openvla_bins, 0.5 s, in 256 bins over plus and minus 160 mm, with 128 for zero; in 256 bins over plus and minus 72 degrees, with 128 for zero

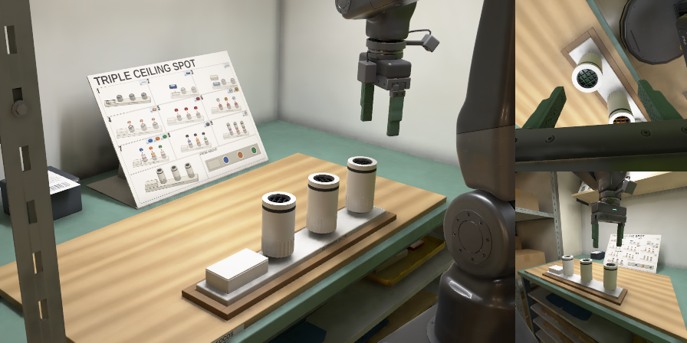R 226 -93 1205, -1 94 35, 33 34 -88, 90. Base. Camera 574, 1 -93 -36

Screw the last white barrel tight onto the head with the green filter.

done
